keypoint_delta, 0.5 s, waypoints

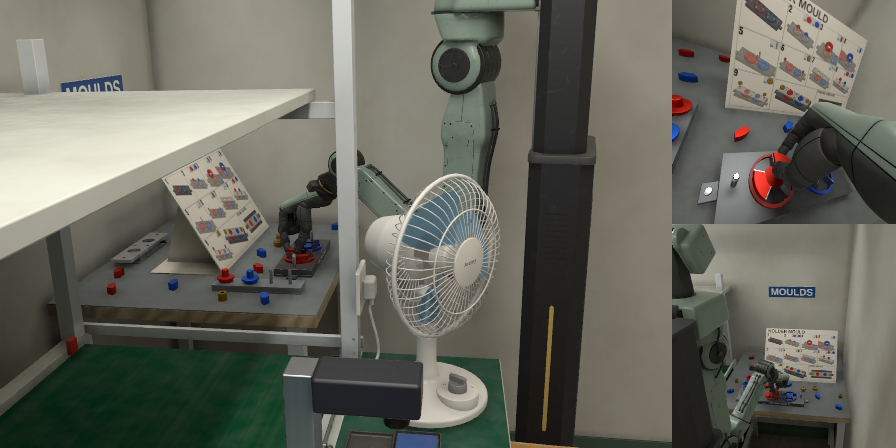R -124 523 1636, -16 98 -12, -74 -4 67, 3, tips 20 41 148, 22 71 150, 8 54 76, -13 52 67. Base. Camera 1371, -1 27 96, 100 3 0

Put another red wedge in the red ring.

R501503500496501503503501497t501502499i500498500m500500500r500500500
